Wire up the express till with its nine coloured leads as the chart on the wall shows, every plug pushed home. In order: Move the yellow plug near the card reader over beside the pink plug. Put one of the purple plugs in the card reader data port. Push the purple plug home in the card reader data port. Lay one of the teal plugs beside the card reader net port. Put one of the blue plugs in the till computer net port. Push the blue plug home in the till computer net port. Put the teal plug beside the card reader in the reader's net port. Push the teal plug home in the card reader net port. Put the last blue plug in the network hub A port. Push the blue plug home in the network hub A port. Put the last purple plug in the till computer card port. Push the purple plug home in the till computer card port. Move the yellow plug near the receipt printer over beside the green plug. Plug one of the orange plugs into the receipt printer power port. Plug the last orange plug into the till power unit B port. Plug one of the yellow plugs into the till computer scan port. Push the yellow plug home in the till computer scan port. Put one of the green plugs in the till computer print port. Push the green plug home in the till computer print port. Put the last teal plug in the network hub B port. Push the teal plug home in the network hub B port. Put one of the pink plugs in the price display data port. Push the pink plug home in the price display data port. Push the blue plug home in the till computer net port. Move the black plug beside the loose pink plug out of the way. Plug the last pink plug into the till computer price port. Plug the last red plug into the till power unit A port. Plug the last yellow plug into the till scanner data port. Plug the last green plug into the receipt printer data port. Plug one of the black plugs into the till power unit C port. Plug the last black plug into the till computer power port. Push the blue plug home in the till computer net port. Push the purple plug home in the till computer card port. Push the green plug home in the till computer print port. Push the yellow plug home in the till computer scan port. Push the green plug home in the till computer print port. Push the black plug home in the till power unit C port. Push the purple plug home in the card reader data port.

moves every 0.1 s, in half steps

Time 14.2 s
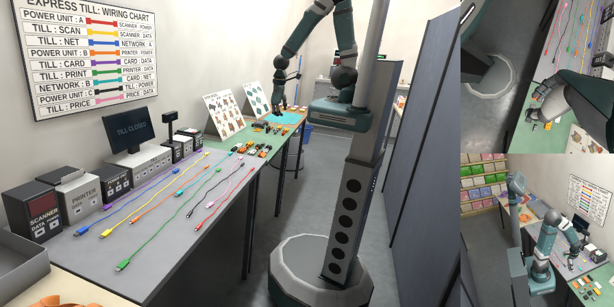C521 R569574604542580543444560443027t515526624i521567625m504568625e610443583

B502501546
B502501540
B502501534
B502501527
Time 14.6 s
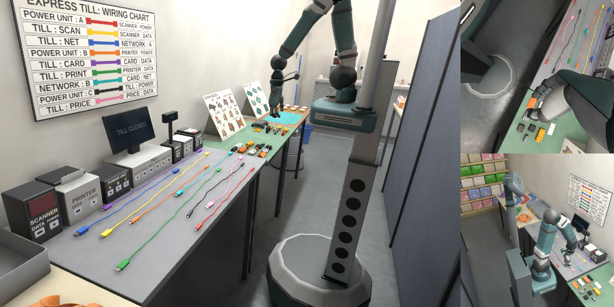C521 R564574596537580547451560437027t515526624i521567625m504568625e607443580

R500500502 B501501520
B501501513
B500501507
hold
